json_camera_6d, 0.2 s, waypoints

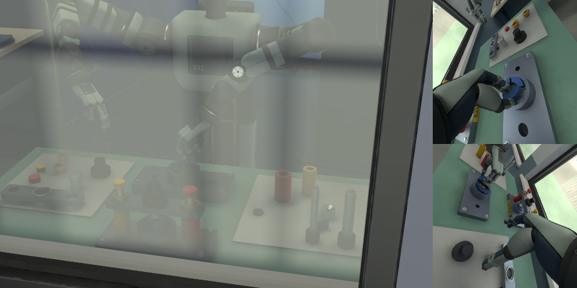R -336 -60 1750, 1 91 42, 65 32 -69, 81, tips 13 -11 103, 20 89 104, 5 90 105, -8 34 55. L -70 30 1735, 3 89 46, 95 -17 28, 12, tips 12 -25 104, 19 -50 106, 5 -51 105, -9 -36 47. Base. Camera 844, -1 -91 -42
{"right": {"position": [-0.336, -0.060, 1.750], "rotation": [0.763, -0.276, 0.585, 0.647, 0.316, -0.694], "gripper": 0.081, "thumb": [0.013, -0.011, 0.103], "index": [0.020, 0.089, 0.104], "middle": [0.005, 0.090, 0.105], "ring": [-0.008, 0.034, 0.055]}, "left": {"position": [-0.070, 0.030, 1.735], "rotation": [-0.325, -0.431, 0.842, 0.945, -0.175, 0.276], "gripper": 0.012, "thumb": [0.012, -0.025, 0.104], "index": [0.019, -0.050, 0.106], "middle": [0.005, -0.051, 0.105], "ring": [-0.009, -0.036, 0.047]}, "base": [0.000, 0.000, 0.000]}

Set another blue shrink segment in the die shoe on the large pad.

{"right": {"position": [-0.336, -0.060, 1.750], "rotation": [0.768, -0.280, 0.577, 0.641, 0.316, -0.700], "gripper": 0.081, "thumb": [0.013, -0.010, 0.103], "index": [0.020, 0.089, 0.104], "middle": [0.005, 0.090, 0.105], "ring": [-0.008, 0.034, 0.055]}, "left": {"position": [-0.070, 0.034, 1.737], "rotation": [-0.370, -0.462, 0.806, 0.928, -0.143, 0.343], "gripper": 0.000, "thumb": [0.014, -0.038, 0.099], "index": [0.018, -0.042, 0.103], "middle": [0.005, -0.045, 0.103], "ring": [-0.009, -0.036, 0.047]}, "base": [0.000, 0.000, -0.001]}
